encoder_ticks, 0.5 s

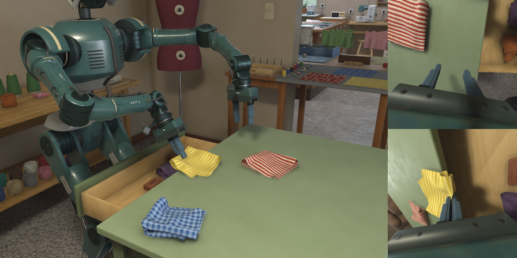R joints 68 22 -96 106 34 -81 1, 470 -32 825, 52 1 -85, -85 1 -52, 3. L joints 94 33 -107 72 -84 71 -66, 584 210 902, 10 -3 -99, -96 25 -11, 54. Torso joints 390. Base. Camera 1148 -985 1362, -51 78 -35, 84 55 -2
2818,2303,958,3249,2437,1131,2061,3,3116,2423,827,2873,1087,2851,1301,54,390,0,0,2048

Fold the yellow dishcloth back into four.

2817,2303,956,3251,2429,1131,2065,30,3116,2423,827,2873,1087,2851,1301,54,390,0,0,2048
